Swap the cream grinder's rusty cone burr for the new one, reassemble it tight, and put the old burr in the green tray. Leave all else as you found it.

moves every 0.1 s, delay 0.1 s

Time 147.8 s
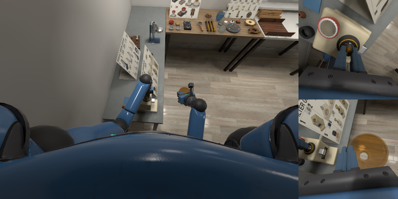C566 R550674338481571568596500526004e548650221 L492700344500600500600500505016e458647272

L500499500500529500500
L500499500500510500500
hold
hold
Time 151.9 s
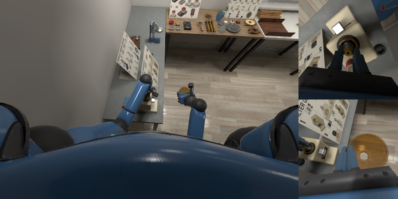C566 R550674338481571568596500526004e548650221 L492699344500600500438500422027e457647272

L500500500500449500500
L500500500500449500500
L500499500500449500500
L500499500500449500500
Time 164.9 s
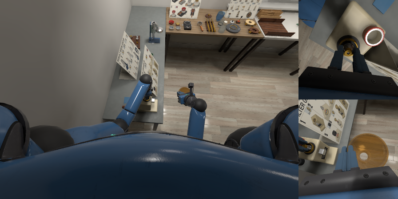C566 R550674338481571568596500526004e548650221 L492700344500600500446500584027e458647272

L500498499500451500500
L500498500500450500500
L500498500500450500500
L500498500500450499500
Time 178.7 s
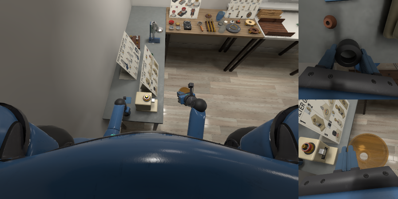C566 R550674338481571568596500526004e548650221 L445741323500600500597500475058e444653249

L505450502499502500500
L508447504499503500500
L513447505500504500500
L517449507500506500500
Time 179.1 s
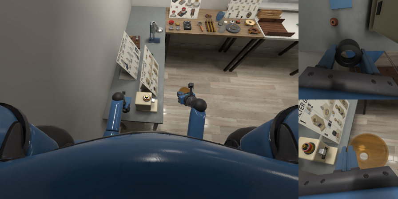C566 R550674338481571568596500526004e548650222 L448718324500600501596500472058e444653245

L524453511499508500500
L531458514499510500500
L538467517499512500500
L544475519499513499500
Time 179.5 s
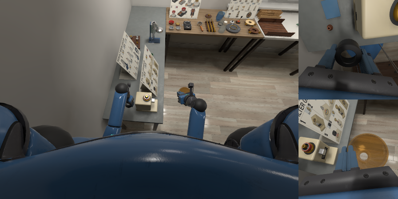C566 R550674338481571568596500526004e548650221 L459698329499600501591501459058e445653250

L548484521500512499500
L550490522500512499500
L548494521500511500500
L543498519500509500500
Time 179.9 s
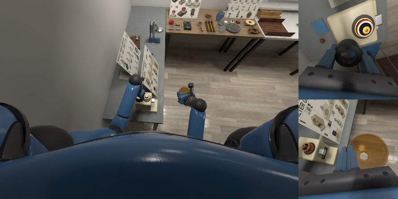C566 R550674338481571568596500526004e548650221 L483692339499600500581500441058e454649267

L531503513500506499500
L518506508501504499500
L508505503
hold
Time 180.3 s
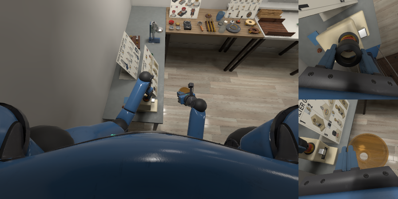C566 R550674338481571568596500526004e548650221 L492694343500600500577500436058e457647272

hold
hold
L500505500
L500510500
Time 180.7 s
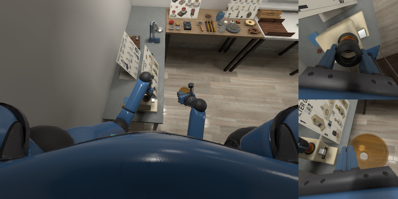C566 R550674338481571568596500526004e548650221 L493694344500600500577500436058e458647272

L500513500
L499513500
L499512500
L500510500
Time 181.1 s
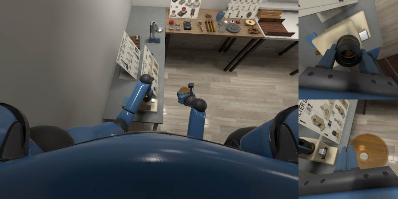C566 R550674338481571568596500526004e548650221 L492700344500600500577500436058e458647272

L500508500
L500505500
L500503500
hold
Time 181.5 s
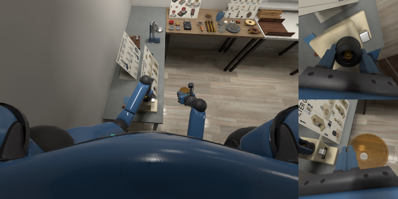C566 R550674338481571568596500526004e548650221 L492703344500600500577500436058e457648272

hold
hold
L500502500500523500500
L500502500500545500500
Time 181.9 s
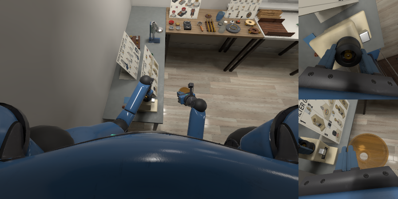C566 R550674338481571568596500526004e548650222 L492703344500600500574500432058e458648272

L500502500500552500500
L500502500500553500500
L500502499500554500500
L500502499500554500500
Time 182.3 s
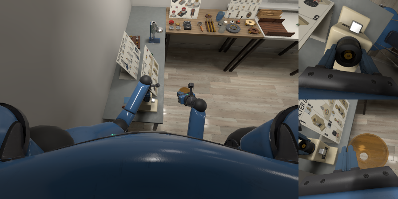C566 R550674338481571568596500526004e548650222 L492703344500600500504500400058e458647272

L500501499500554500500
L500501499500554500500
L500501499500553501500
L500501499500553501500
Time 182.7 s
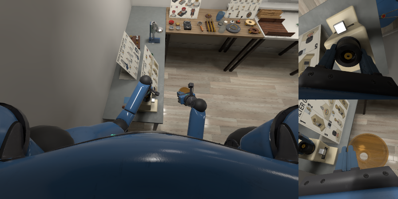C566 R550674338481571568596500526004e548650221 L492703344500600500429500429058e458647272

L500501499500554500500
L500501499501554500500
L500501499501553501500
L500501499501553500500
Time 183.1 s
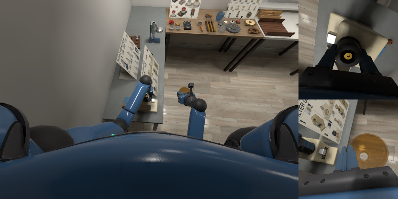C566 R550674338481571568596500526004e548650221 L492703344500600500400500502058e458647272

L500501499501554500500
L500501499501554500500
L500501499501554500500
L499501499501554500500
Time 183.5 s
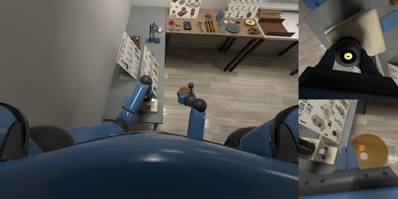C566 R550674338481571568596500526004e548650221 L492703344500600500433500574058e458647272

L499501500501554500500
L499501500501553500500
L500501500501553500500
L500501500501553500500
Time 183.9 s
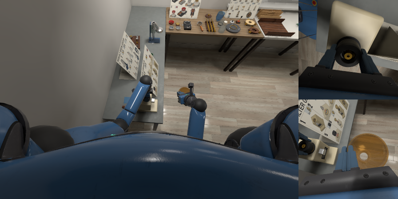C566 R550674338481571568596500526004e548650222 L492703344500600500508500600058e458647272

L500501500501554500500
L499501500501550500500
L499501500501531499500
hold
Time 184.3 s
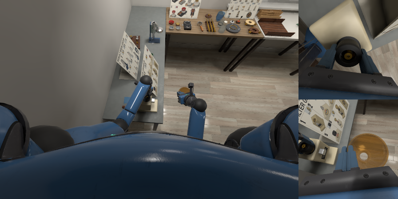C566 R550674338481571568596500526004e548650221 L492703344500600500574500568058e458647272

hold
hold
L500501500500500500514
hold
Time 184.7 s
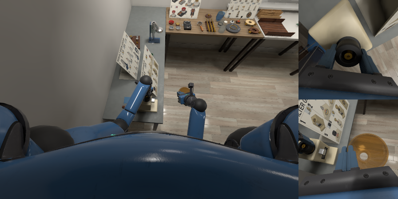C566 R550674338481571568596500526004e548650221 L492703344500600500576500565058e458647272

hold
hold
hold
hold
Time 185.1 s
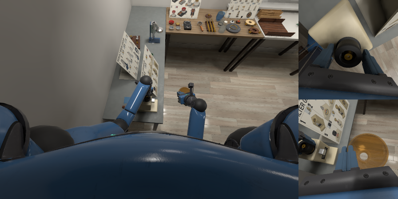C566 R550674338481571568596500526004e548650221 L492704344500600500576500565072e458647272

L500499499500488500500
L500499499500467500500
L500500500500454500500
L500500500500450500500
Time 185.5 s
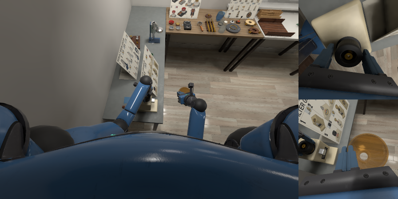C566 R550674338481571568596500526004e548650221 L492704344500600500543500590072e458647272

L500499500500449500500
L500499500500449500500
L500500500500449500500
L500500500500449500500
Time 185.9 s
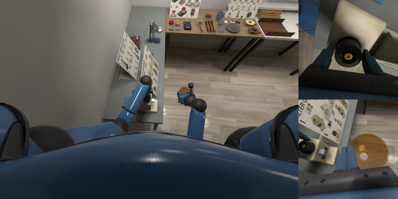C566 R550674338481571568596500526004e548650221 L492703344500600500476500597072e458647272

L500499500500449500500
L500499500500449500500
L500500500500449500500
L500500500500449500500
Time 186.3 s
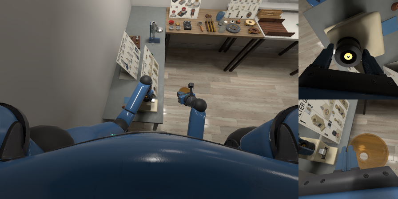C566 R550674338481571568596500526004e548650221 L492703344500600500414500551072e458647272

L499500500500449500500
L499499500500449500500
L500499499500449500500
L500500499500449500500
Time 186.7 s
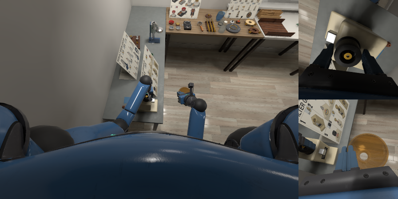C566 R550674338481571568596500526004e548650221 L492703344500600500406500466072e458647272

L500500500500449500500
L500500500500449500500
L500499500500449500500
L500499500500449500500
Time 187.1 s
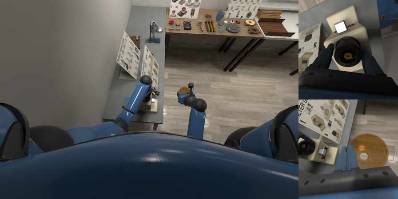C566 R550674338481571568596500526004e548650221 L492703344500600499449499414072e458647272

L500499500501449500500
L500500500501449500500
L500500499500461500500
L500500500500482500500
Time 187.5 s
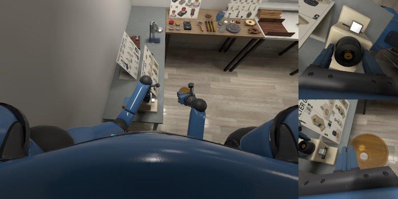C566 R550674338481571568596500526004e548650221 L492703344500600500527500404072e458648272

hold
L500500500500500500500
L500499500500500500476
hold
hold
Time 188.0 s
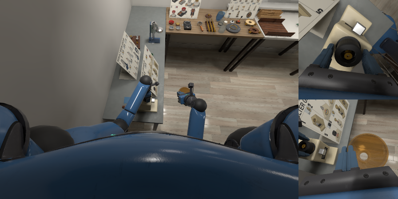C566 R550674338481571568596500526004e548650221 L492703344500600500531500405072e458647272

hold
hold
hold
L500500500500512500500
L500500500500534500500
